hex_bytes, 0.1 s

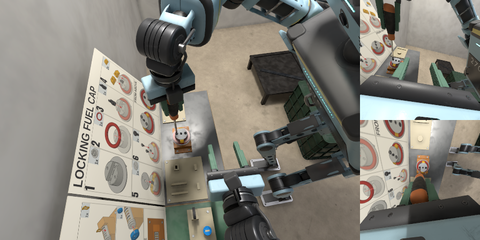R -50 442 308, -1 100 -1, 92 1 38, 29. L 76 478 203, -10 25 96, 99 -1 10, 54. Base. Camera 649, -6 85 52, 100 7 0

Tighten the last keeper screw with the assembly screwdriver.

7FF80A8047FE7F3573FFF800800800800800800824800800800
